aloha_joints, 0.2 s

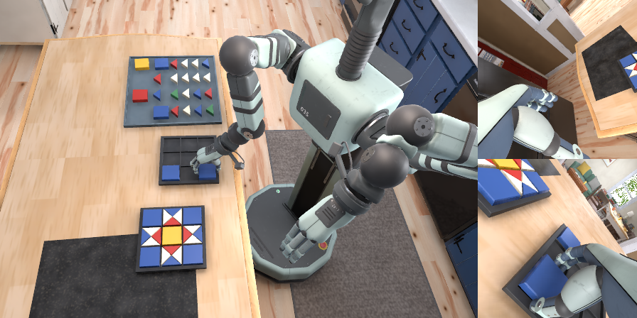R joints 125 -13 30 131 51 23 68, 425 -140 32, 0 1 -100, 87 -50 0, 52, tips 14 6 105, 20 71 105, 5 70 105, -9 37 47. L joints 172 45 46 105 73 -26 -38, 474 284 412, 0 0 -100, -100 0 0, 81, tips 13 10 103, 18 -89 104, 3 -89 105, -11 -90 102. Torso joints 829. Base. Camera 760 390 1021, -38 -42 -82, -82 57 8
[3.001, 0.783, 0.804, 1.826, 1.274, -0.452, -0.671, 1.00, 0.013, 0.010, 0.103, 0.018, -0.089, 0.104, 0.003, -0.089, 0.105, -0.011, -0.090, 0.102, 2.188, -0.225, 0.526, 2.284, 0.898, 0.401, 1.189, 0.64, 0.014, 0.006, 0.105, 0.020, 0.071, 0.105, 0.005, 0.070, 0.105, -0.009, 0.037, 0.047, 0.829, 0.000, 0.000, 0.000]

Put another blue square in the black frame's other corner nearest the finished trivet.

[3.016, 0.780, 0.804, 1.822, 1.275, -0.455, -0.673, 1.00, 0.013, 0.010, 0.103, 0.018, -0.089, 0.104, 0.003, -0.089, 0.105, -0.011, -0.090, 0.102, 2.181, -0.217, 0.532, 2.282, 0.910, 0.404, 1.188, 0.46, 0.013, 0.016, 0.105, 0.020, 0.066, 0.105, 0.005, 0.066, 0.104, -0.009, 0.037, 0.047, 0.827, 0.000, 0.000, 0.000]
